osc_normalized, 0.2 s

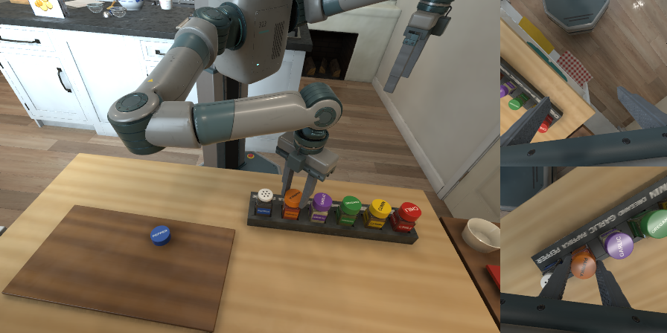R 535 -392 104, 0 0 -100, 100 -6 0, 46. L 586 -17 318, 0 0 -100, 0 100 0, 128. Base. Camera 703 -800 593, -45 58 -68, 75 65 5

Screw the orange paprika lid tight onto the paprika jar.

[0.002, -0.001, -0.001, 0.001, 0.001, -0.658, 0.44, 0.000, 0.000, 0.000, 0.000, 0.000, 0.000, -1.00, 0.000, 0.000, 0.000]
